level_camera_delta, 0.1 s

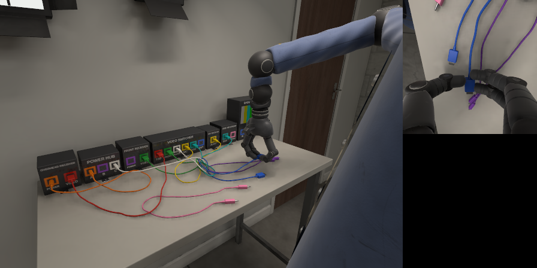R 228 374 782, 8 100 6, -58 -1 81, 11, tips 0 -19 158, 15 9 159, -15 19 160. Base. Camera 423, 0 33 95, 100 0 0

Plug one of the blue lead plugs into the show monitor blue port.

R501497504500498500489t500513493i500490495m500489494 B500500500
